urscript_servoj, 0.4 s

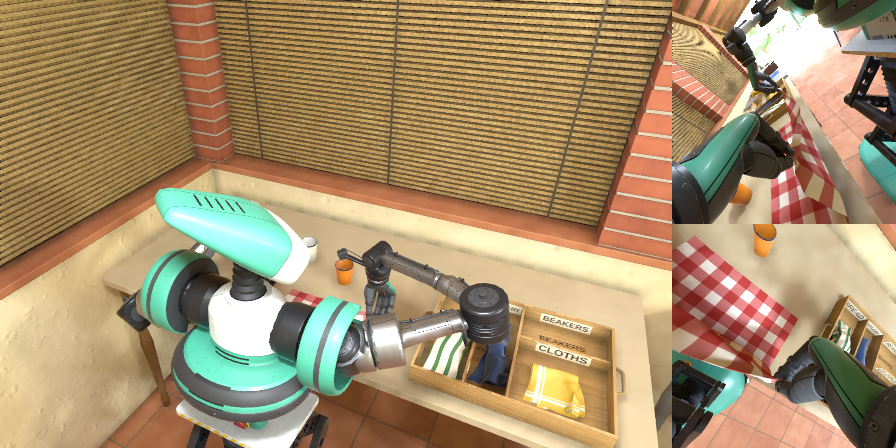R joints 123 62 -115 133 91 -78 69, 340 -160 994, -46 1 -89, 89 0 -46, 0, tips 13 38 125, 21 49 125, 4 50 126, -13 47 122, -28 49 109. L joints 8 48 5 125 104 -88 -52, 339 175 994, 0 -31 -95, -1 95 -31, 0, tips 12 -37 125, 21 -48 125, 4 -48 125, -13 -47 121, -28 -49 110. Torso joints 276. Base. Camera -561 -501 1915, 76 37 -54, 43 -90 -1
servoj([2.1488, 1.0755, -2.0073, 2.3130, 1.5844, -1.3529, 1.2108]) # right
rq_move(255) # right
set_thumb([0.013, 0.038, 0.125]) # right
set_index([0.021, 0.049, 0.125]) # right
set_middle([0.004, 0.050, 0.126]) # right
set_ring([-0.013, 0.047, 0.122]) # right
set_little([-0.028, 0.049, 0.109]) # right
servoj([0.1462, 0.8349, 0.0893, 2.1829, 1.8187, -1.5360, -0.9072]) # left
rq_move(255) # left
set_thumb([0.012, -0.037, 0.125]) # left
set_index([0.021, -0.048, 0.125]) # left
set_middle([0.004, -0.048, 0.125]) # left
set_ring([-0.013, -0.047, 0.121]) # left
set_little([-0.028, -0.049, 0.110]) # left
set_torso([0.276])
set_base([0.000, 0.000, 0.0000])

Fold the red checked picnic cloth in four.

servoj([2.1502, 1.0784, -2.0049, 2.3207, 1.5876, -1.3567, 1.2151]) # right
set_thumb([0.016, 0.048, 0.122]) # right
set_index([0.020, 0.043, 0.124]) # right
set_middle([0.004, 0.047, 0.124]) # right
set_little([-0.027, 0.050, 0.109]) # right
servoj([0.1284, 0.8312, 0.1064, 2.1894, 1.8278, -1.5356, -0.9129]) # left
set_thumb([0.016, -0.048, 0.122]) # left
set_index([0.020, -0.044, 0.123]) # left
set_middle([0.004, -0.046, 0.124]) # left
